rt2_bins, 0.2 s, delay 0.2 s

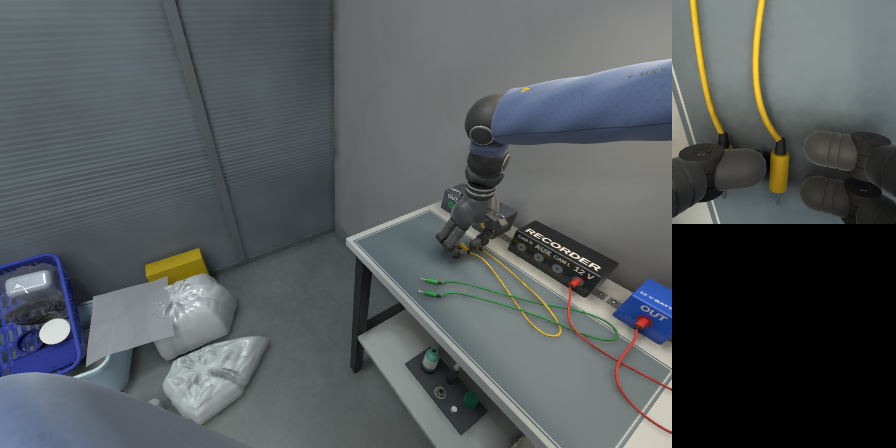R 760 193 10, 10 -6 -99, -86 50 -12, 21, tips 0 -23 159, 15 21 160, -15 21 160. Base. Camera 120 58 522, 58 55 -61, 69 -73 0

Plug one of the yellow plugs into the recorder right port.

0 128 128 128 128 128 128 220 128 128 128 128 128 128 128 128 128 128 128 128
